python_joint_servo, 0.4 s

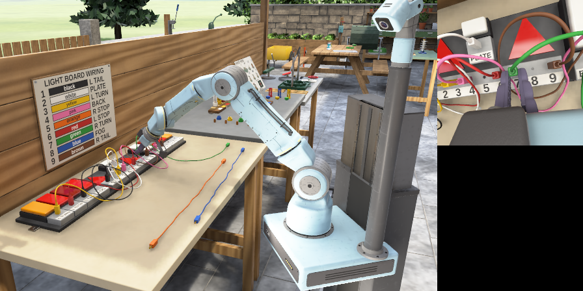R joints 34 39 -12 87 31 20 -42, 589 -443 922, 52 -37 -77, -58 -82 0, 12. Torso joints 426. Base. Camera 631 1047 1460, -23 -91 -33, -97 24 0
arm.servo_j([0.587, 0.684, -0.202, 1.526, 0.549, 0.351, -0.726])
arm.gripper.move(0.012)
torso.move(0.426)
base.move(0.000, 0.000, 0.000)

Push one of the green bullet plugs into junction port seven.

arm.servo_j([0.629, 0.698, -0.133, 1.560, 0.588, 0.261, -0.757])
arm.gripper.move(0.000)
